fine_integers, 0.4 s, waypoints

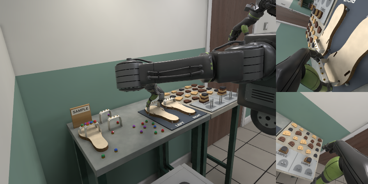R 394 -271 350, 0 0 -100, 100 0 0, 96, tips 15 -12 123, 21 106 124, 4 106 125, -13 107 122, -28 104 102. L 534 221 56, 50 9 -86, -16 99 1, 75, tips 15 -2 125, 24 -93 126, 6 -92 125, -11 -43 56, -22 -42 51. Camera -267 688 424, 86 -40 -30, -44 -90 -7
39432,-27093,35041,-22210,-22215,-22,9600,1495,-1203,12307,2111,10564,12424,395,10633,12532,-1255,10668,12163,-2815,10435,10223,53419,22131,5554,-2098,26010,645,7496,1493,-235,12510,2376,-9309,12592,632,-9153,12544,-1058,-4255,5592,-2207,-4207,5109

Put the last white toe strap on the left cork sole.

39443,-27097,35035,-22211,-22210,-21,9600,1492,-1200,12307,2112,10562,12425,393,10631,12533,-1256,10666,12164,-2816,10434,10224,53321,22055,5158,-2101,26120,663,6008,1507,-1995,12510,2335,-8455,12664,619,-8194,12513,-1077,-4275,5550,-2165,-4212,5126
